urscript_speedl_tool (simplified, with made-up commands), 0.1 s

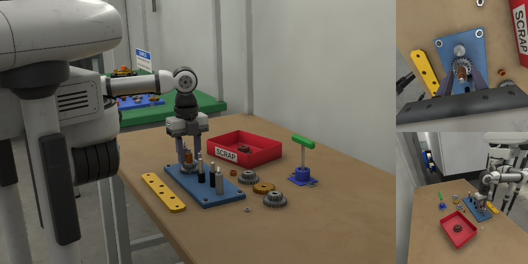R -49 459 1237, 0 100 0, 91 0 41, 40. Base. Camera 1340, -2 30 95, 100 5 0

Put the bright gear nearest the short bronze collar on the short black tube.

speedl(in_tool([0.000, 0.000, -0.105, 0.00, 0.00, 0.00]), a=5)
rq_move(162)
set_base([0.000, 0.000, 0.00])
